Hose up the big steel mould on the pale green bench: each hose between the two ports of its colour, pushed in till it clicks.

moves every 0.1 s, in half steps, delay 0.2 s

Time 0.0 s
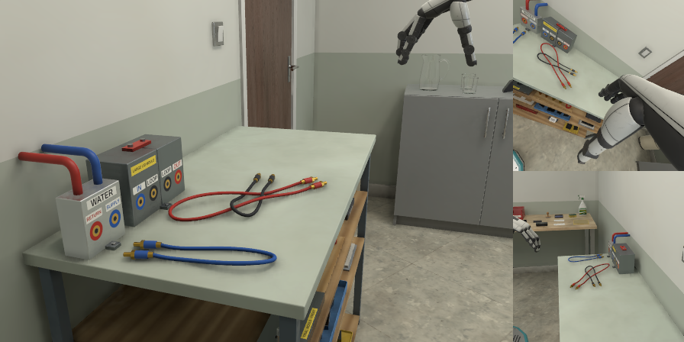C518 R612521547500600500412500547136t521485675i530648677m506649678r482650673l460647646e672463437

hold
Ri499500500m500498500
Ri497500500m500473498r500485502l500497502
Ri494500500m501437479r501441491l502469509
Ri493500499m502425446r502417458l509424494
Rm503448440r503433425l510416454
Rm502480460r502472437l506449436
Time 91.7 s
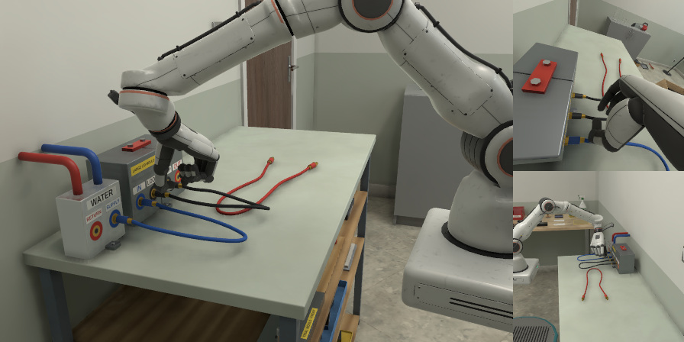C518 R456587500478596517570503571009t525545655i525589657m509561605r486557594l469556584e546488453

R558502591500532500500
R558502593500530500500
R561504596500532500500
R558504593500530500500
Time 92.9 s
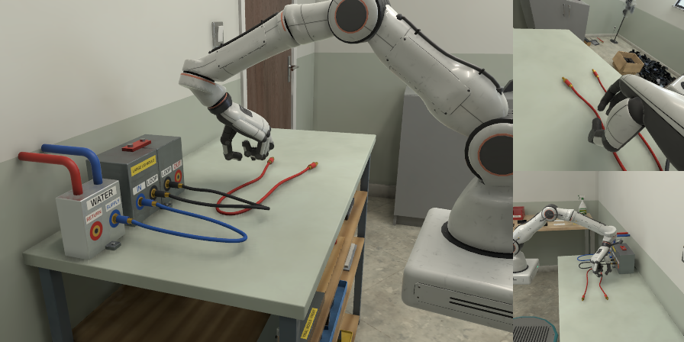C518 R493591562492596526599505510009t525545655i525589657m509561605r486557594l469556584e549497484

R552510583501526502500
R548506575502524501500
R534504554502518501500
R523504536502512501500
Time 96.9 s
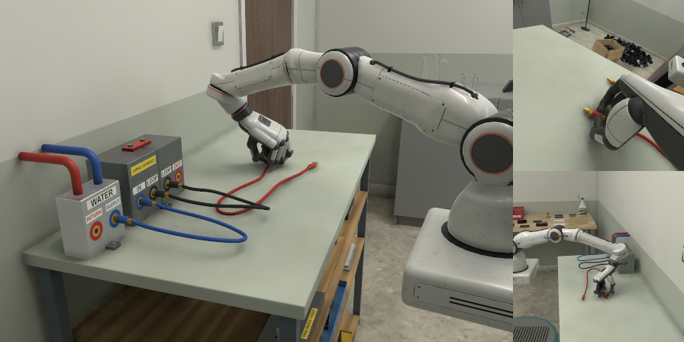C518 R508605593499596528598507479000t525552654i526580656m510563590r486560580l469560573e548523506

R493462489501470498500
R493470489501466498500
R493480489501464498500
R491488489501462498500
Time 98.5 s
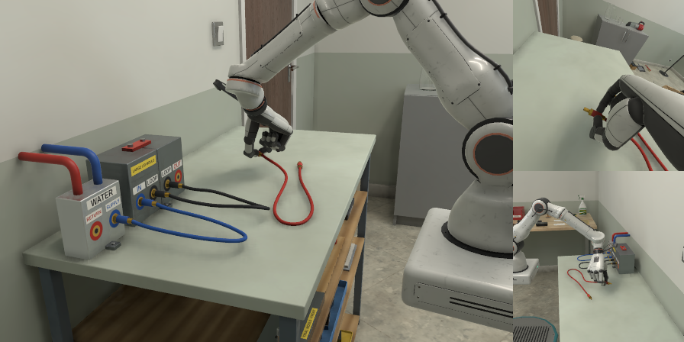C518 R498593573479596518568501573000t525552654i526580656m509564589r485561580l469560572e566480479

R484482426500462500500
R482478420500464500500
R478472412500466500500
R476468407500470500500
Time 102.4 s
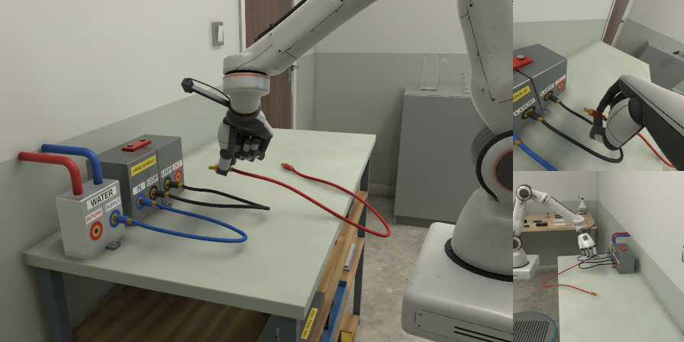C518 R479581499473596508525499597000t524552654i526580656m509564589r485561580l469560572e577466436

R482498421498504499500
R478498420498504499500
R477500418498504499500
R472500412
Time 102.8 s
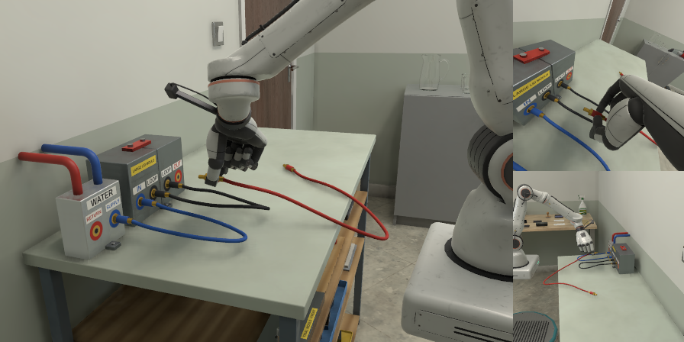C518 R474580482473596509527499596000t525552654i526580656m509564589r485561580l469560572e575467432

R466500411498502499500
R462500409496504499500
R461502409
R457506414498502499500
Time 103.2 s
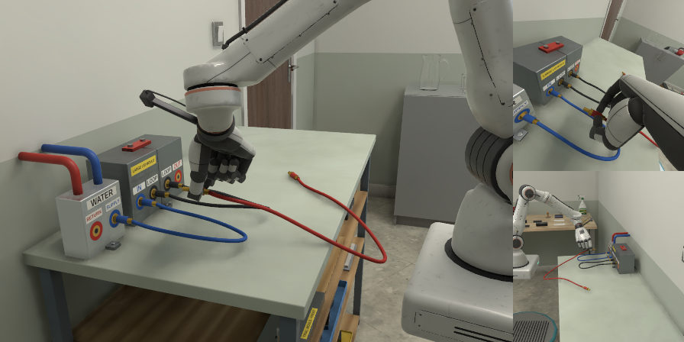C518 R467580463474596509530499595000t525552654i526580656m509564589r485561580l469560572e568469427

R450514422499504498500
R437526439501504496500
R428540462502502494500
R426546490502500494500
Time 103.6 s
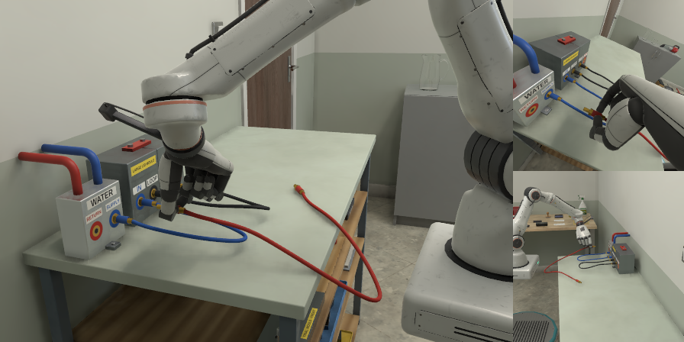C518 R456584446476596511533497594000t525552654i526580656m509564589r485561580l469560572e556476421

R430544510501500496500
R442532518501500498500
R457518516
R476506511
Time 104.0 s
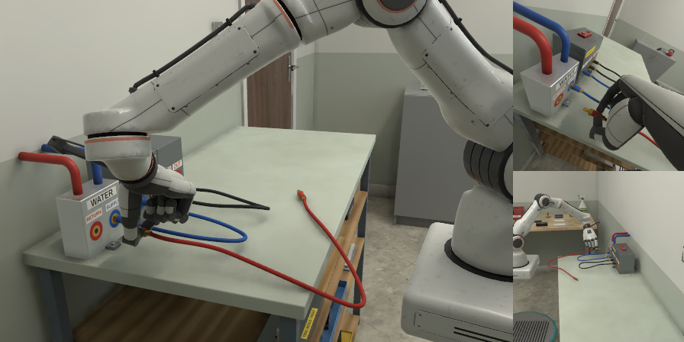C518 R442593445481597513534494594000t525552654i526580656m509564589r485561580l469560572e540489419

R491502508
R499498504
hold
hold
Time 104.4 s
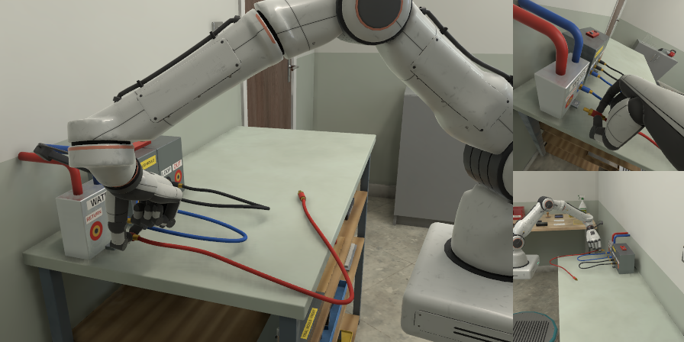C518 R438595447480597513533494594000t525552654i526580656m509564589r485561580l469560572e537491419

hold
R492498506
R483498509
R473498513
R471498514
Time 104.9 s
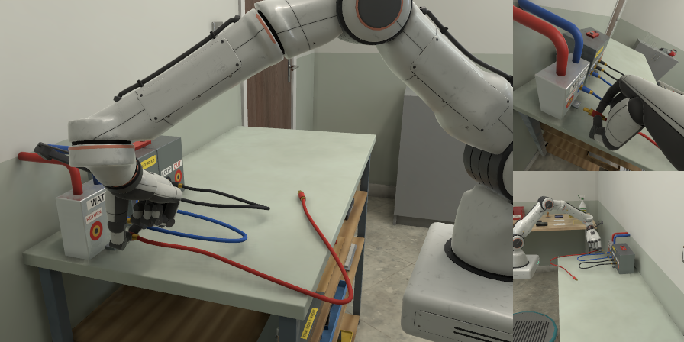C518 R436595447480597513533494594000t525552654i526580656m509564589r485561580l469560572e536493420

R473498513
R480498511499500502500
R483496507
R486496506
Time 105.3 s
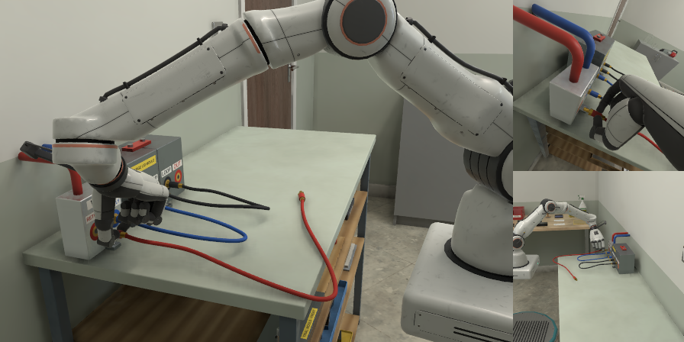C518 R430595450480597513533494594000t525552654i526580656m509564589r485561580l469560572e532497420

R493498504
hold
hold
R493496504
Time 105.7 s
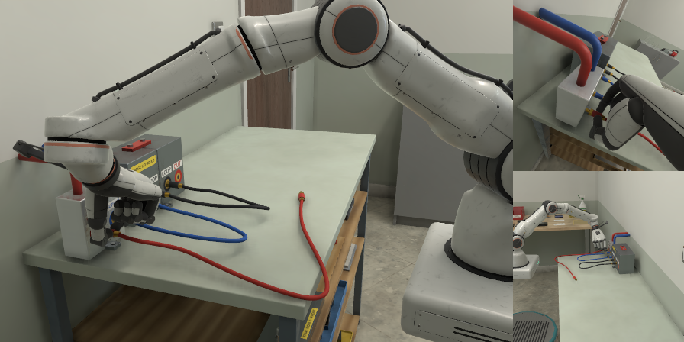C518 R428595451480597513533495594000t525552654i526580656m509564589r485561580l469560572e531499421

R485496508500504500500
R481496509500508500500
R481496509500510500500
R478494510501508502500t505528484
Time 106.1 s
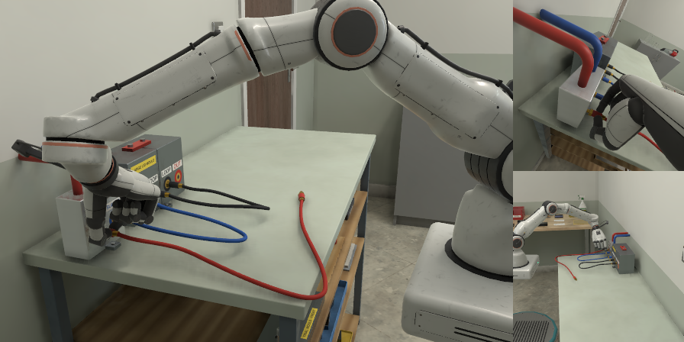C518 R426595451480597513535495593000t524552654i526580656m509564589r485561580l469560572e529502421

R476496511501508502500
hold
hold
hold
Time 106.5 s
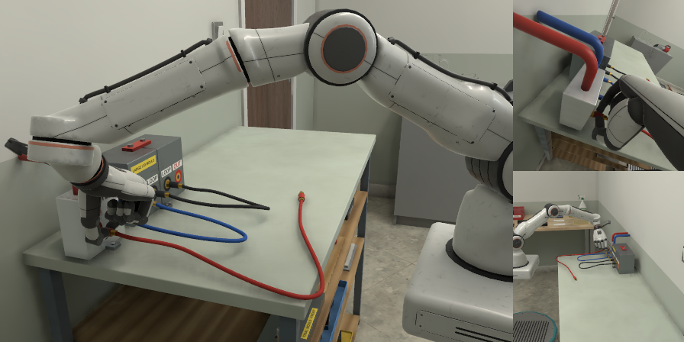C518 R424594452480597515542495591000t519552653i526580657m509564589r485561580l469560572e526507421

hold
R496496505501492498500t507521489i505478487
R501496502499486498500t502507497i501492496
R503496503t500499500i500501500
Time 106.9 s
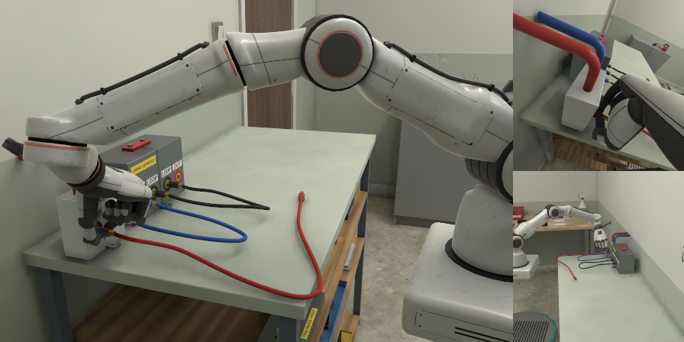C518 R424595452480597515542495591000t519552653i526580657m509564589r485561580l469560572e526506421

R501498502500496500500t499499500
Rt500499499i500502500
R504496501t501499500i500502500
R506484500t501495500i499507500m500499503r500499502l500499502
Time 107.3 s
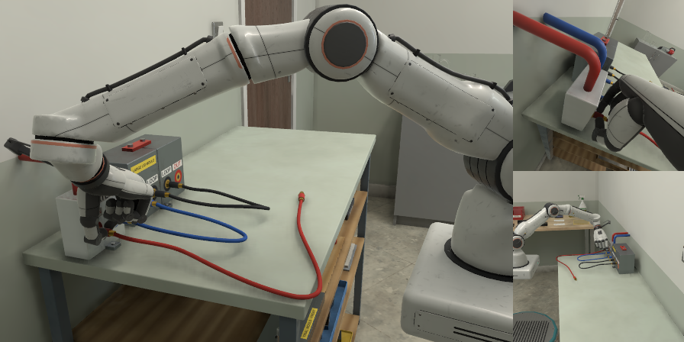C518 R423594452479597514536495593002t519550654i526582657m509564589r485561580l469560572e528504421

R512470502t503494501m500499508r500500505l500500504
R536462511498510499500t504496501i499504500m500497510r500497508l500498505
R561464527498520501500t504499501m499499510r500499504l501497508
R582478539498528501500t502501500m499500507r500496506
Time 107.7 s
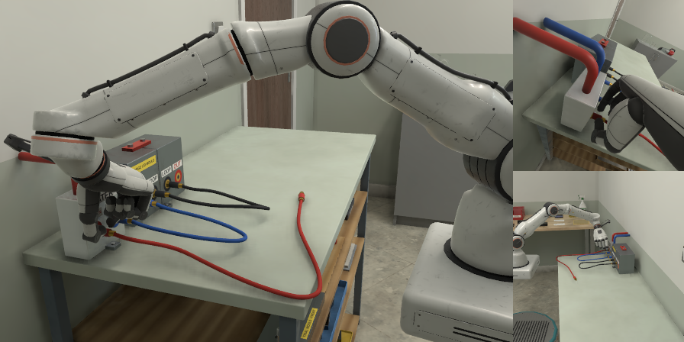C518 R425591453480597514537494593010t521545654i525588657m509563595r486560584l468559576e530500422

R592490548498534501500m500500503r500498505l501498504
R595498552498536501500m500500503l501500502
R599500553498536501500r500500503l501500502
R600500551498536501500r500501502
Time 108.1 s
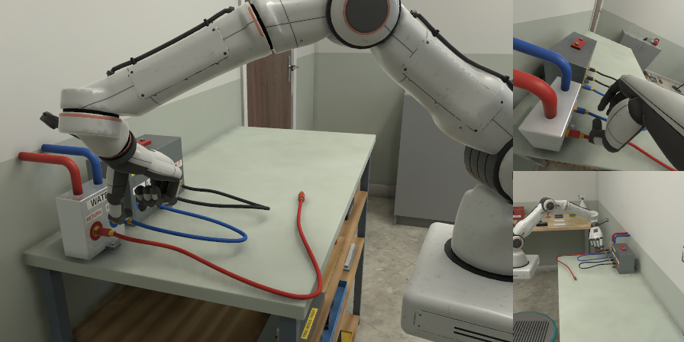C518 R442587461481597516556497583009t524545654i525589657m509561603r486556591l469555583e538490426

R599500553500538500500
R599502553500538500500
R597504552498536501500
R595506552498536501500
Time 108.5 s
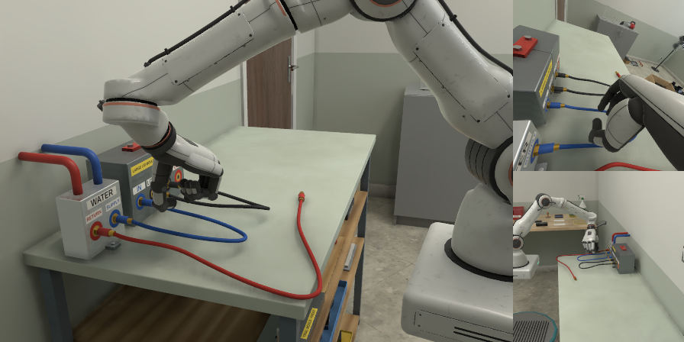C518 R463587473483597520576500565009t524545654i525589657m509561605r486557593l470556585e547482432

R597506552500538500500
R597508552500538500500
R597508552499536502500
R599510553499536502500
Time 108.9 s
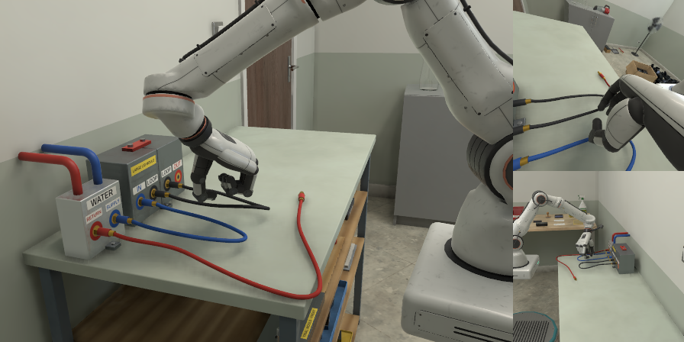C518 R483589484486596523590503543009t524545654i525589657m509561605r486557593l470556585e554477437

R596510550500536500500
R594510549500536500500
R593510551501536502500
R588510547501534502500
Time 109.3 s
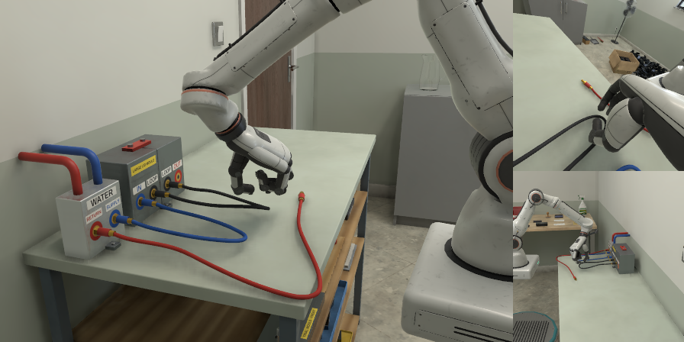C518 R504591495491596525598505518009t524545654i525589657m509561605r486557593l470556585e562473442

R576510539500528500500
R555506527501520498500
R536504519502514499500
R518502510502508499500
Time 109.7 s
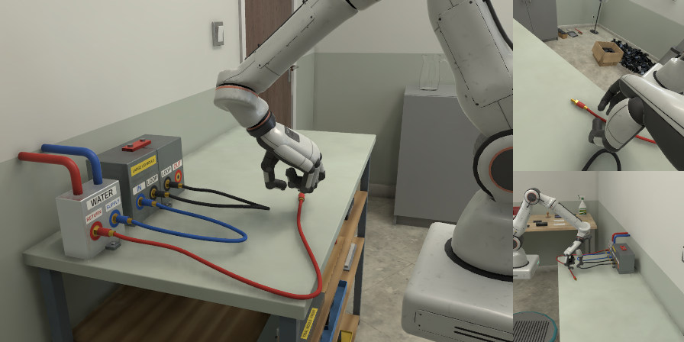C518 R521593505494596527600507495009t524545654i525589657m509561605r486557593l470556585e567472447

R509500505500504500500
hold
hold
hold
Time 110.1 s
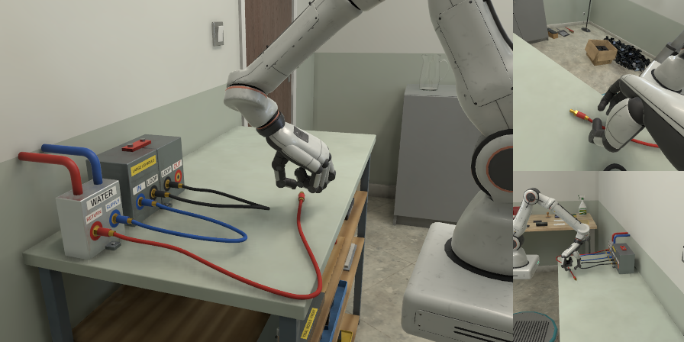C518 R525594507496596528599507490009t524545654i525589657m509561605r486557593l470556585e568472448

R503506509
R506516523500502500500
R506528535
R507536540501504498500
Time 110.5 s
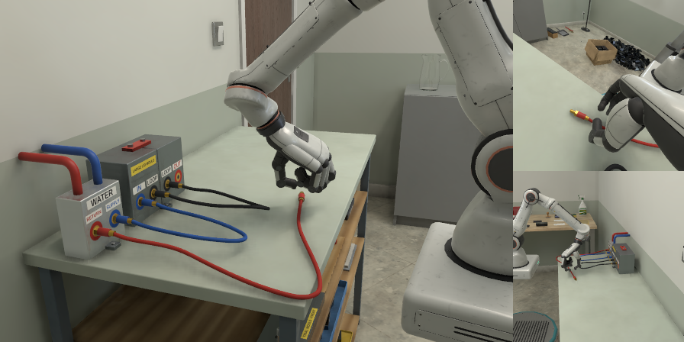C518 R525595509496596528599507489009t524545654i525589657m509561605r486557593l470556585e566473449

R506538529
R504536516t500502500i500497500
R501522504t501504500i501494500
R502510501
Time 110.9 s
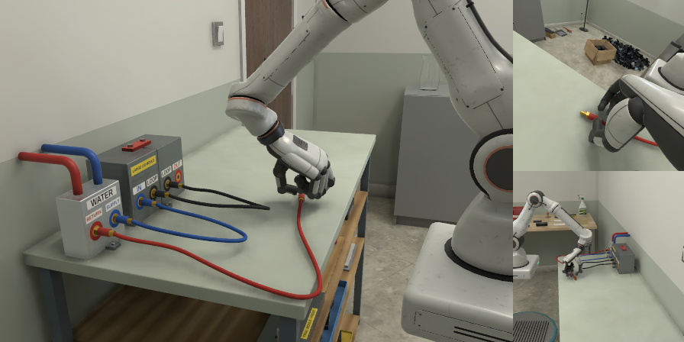C518 R526603516498596528599506487009t524545654i525589657m509561605r486557593l470556585e561477455

R502502499t500503500i501494499
Rt500502500i501494499
Rt500498500i500499500
Rt501509495i501490494m500501498r500500498l500500498
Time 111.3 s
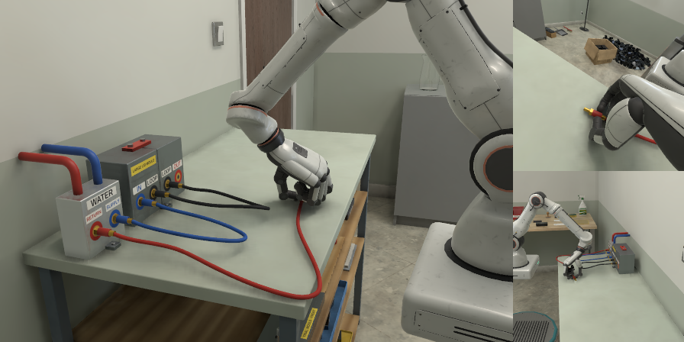C518 R526605516498596528599506487002t525549655i526583657m509561605r486557593l470556585e561477455

Rt503521489i504481488m500500496r500500496l501500496
Rt504529484i506474483m500500495r500500496
Rm500500495r500500496l501501496
Rt504528485i506474484m500500496r500500496l501501496
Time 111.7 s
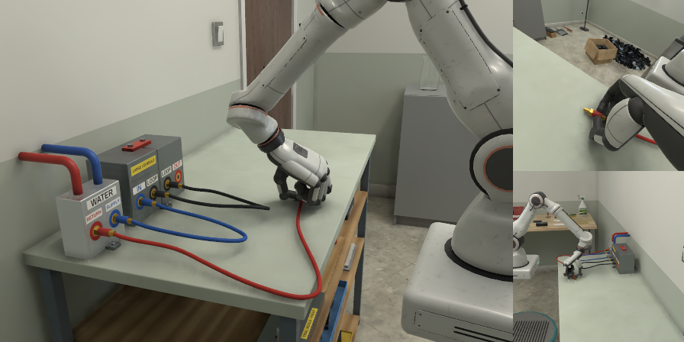C518 R526605516498596528599506487000t525551653i526580655m509562602r486557590l470556582e561477455

Rm500500496r500501496
Ri506474483m500500496r500501496l500501497
R502496499t504528484m500500496r500501496l500501497
R500486500m500500496r500501496l500501497
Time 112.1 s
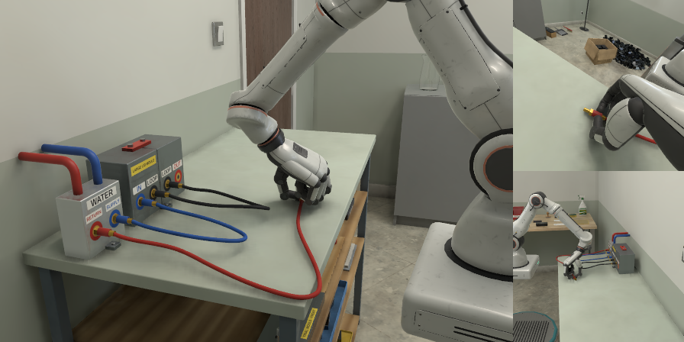C518 R526605516498596528599506487000t525551654i526580656m509562596r486557585l470557577e561477455

R494472505499496502500
R484454512501488502500m500501497r499502498l500501498
R476446518501478502500
R469456520499470502500m500502498r499502498l500501499
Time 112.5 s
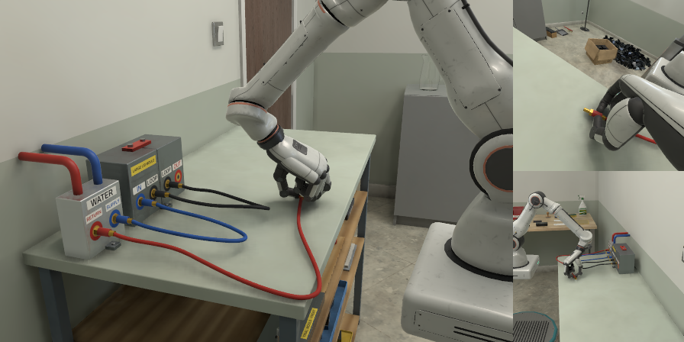C518 R525602517496596528599507490000t525551654i526580656m509562591r486558581l469558574e563475453

R468472522499466502500
R471486520501464502500
R471490519501464504500
R470494516499464504500
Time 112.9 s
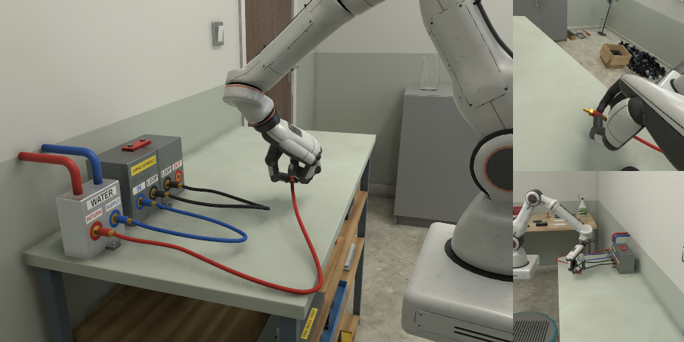C518 R517593521489596526599509512000t525551654i526580656m509564589r485560579l469559572e566473451

R464496516499462504500
R461496511499464504500
R460496509499464504500
R455496505499464504500
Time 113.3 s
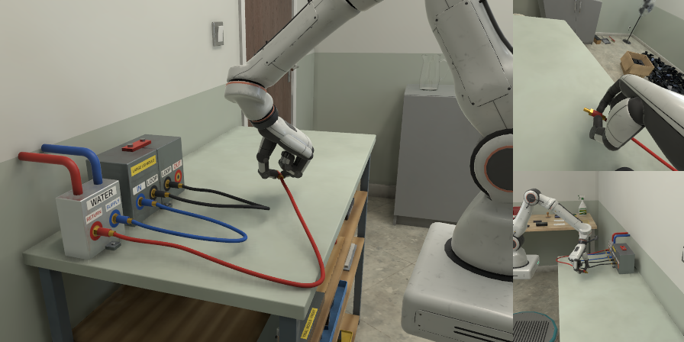C518 R509593525480596520591511539000t525551654i526580656m509564589r485560579l469559572e567472450

R453498505499466502500
R449498502499466502500
R446498498497464503500
R443498495497464503500
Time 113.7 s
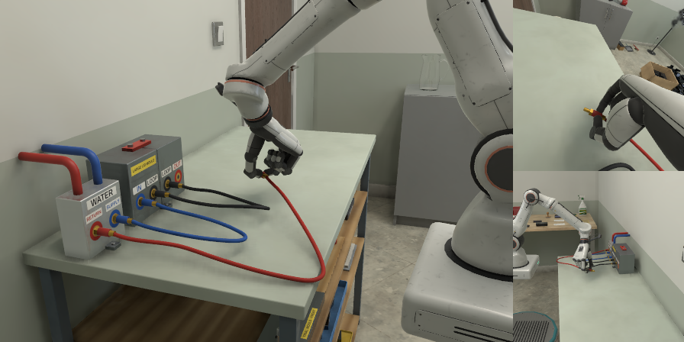C518 R498593525475596513578512561000t525551654i526580656m509564589r485560579l469559572e567472449

R441500495497464503500
R439500494498464501500
R439500494498464501500
R434502497497464503500
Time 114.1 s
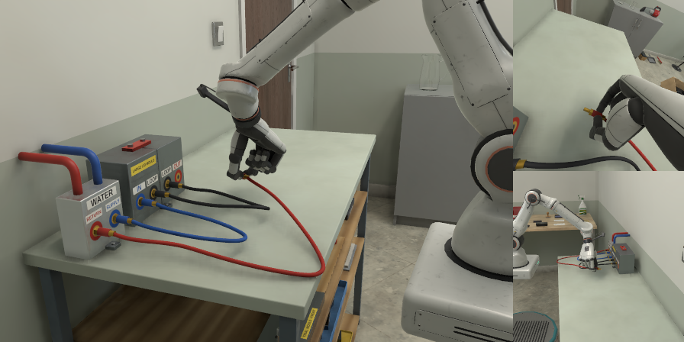C518 R485593524471596503559515580000t525551654i526580656m509564589r485560579l469559572e564474450

R433504501497468503500
R440506505498478501500
R454506507499488502500
R471504506
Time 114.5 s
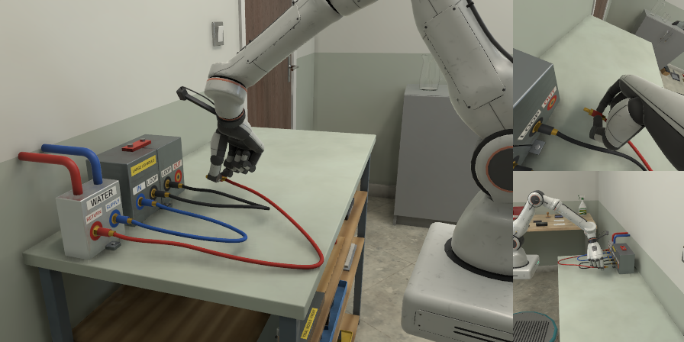C518 R471594523472596494538517591000t525551654i526580656m509564589r485560579l469559572e559477452

R486502504
hold
hold
hold
